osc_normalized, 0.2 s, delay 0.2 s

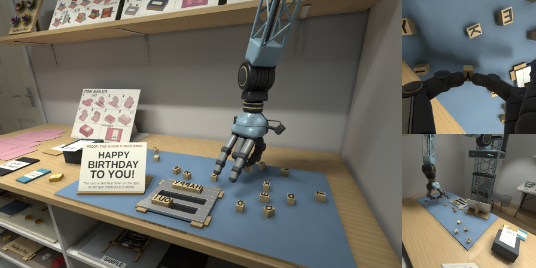R 634 -169 62, -6 4 -100, -83 56 8, 11, tips 0 -19 158, 30 114 166, 0 15 160, -30 113 166. Camera 16 -167 374, 92 22 -31, 23 -97 -3

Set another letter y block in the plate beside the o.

[-0.009, 0.018, -0.059, 0.006, -0.004, -0.002, 0.90, 0.000, 0.000, 0.000, 0.000, 0.000, 0.000, 0.000, 0.000, 0.000, 0.000, 0.000, 0.000]
